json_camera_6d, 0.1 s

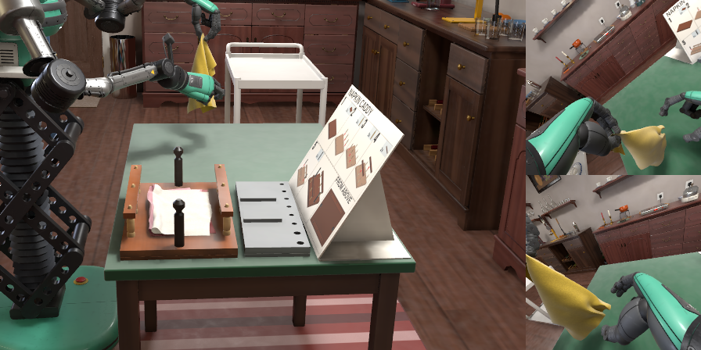R -173 -235 2030, -4 26 96, 100 1 4, 60, tips 10 10 124, 21 86 126, 4 86 125, -10 38 59, -21 37 55. L -169 -405 2090, -3 95 31, -100 -1 -4, 0, tips 12 -35 125, 21 -47 121, 4 -49 120, -10 -38 58, -21 -37 55. Base. Camera 1406, 3 -94 -34
{"right": {"position": [-0.173, -0.235, 2.030], "rotation": [0.004, -0.966, 0.260, 0.999, 0.015, 0.037], "gripper": 0.060, "thumb": [0.010, 0.010, 0.124], "index": [0.021, 0.086, 0.126], "middle": [0.004, 0.086, 0.125], "ring": [-0.010, 0.038, 0.059], "little": [-0.021, 0.037, 0.055]}, "left": {"position": [-0.169, -0.405, 2.090], "rotation": [0.033, 0.308, -0.951, -0.999, -0.014, -0.039], "gripper": 0.000, "thumb": [0.012, -0.035, 0.125], "index": [0.021, -0.047, 0.121], "middle": [0.004, -0.049, 0.120], "ring": [-0.010, -0.038, 0.058], "little": [-0.021, -0.037, 0.055]}, "base": [0.000, 0.000, 0.000]}

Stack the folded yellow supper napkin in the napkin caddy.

{"right": {"position": [-0.173, -0.234, 2.031], "rotation": [0.008, -0.967, 0.254, 0.999, 0.017, 0.033], "gripper": 0.060, "thumb": [0.010, 0.010, 0.124], "index": [0.021, 0.086, 0.126], "middle": [0.004, 0.086, 0.125], "ring": [-0.010, 0.038, 0.059], "little": [-0.021, 0.037, 0.055]}, "left": {"position": [-0.169, -0.405, 2.090], "rotation": [0.033, 0.308, -0.951, -0.999, -0.015, -0.039], "gripper": 0.000, "thumb": [0.012, -0.038, 0.124], "index": [0.020, -0.045, 0.120], "middle": [0.004, -0.048, 0.120], "ring": [-0.010, -0.038, 0.059], "little": [-0.020, -0.037, 0.055]}, "base": [0.000, 0.000, 0.000]}
